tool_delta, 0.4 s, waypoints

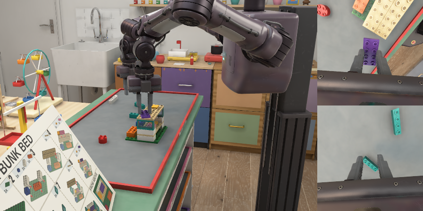R -128 416 1447, 0 100 -1, 86 0 51, 30. L -49 381 1092, 0 100 0, 98 0 19, 25. Base. Camera 530, 0 32 95, 100 0 0

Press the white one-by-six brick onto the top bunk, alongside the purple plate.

R584502521500500534500 L562522498499500532490 B500500500
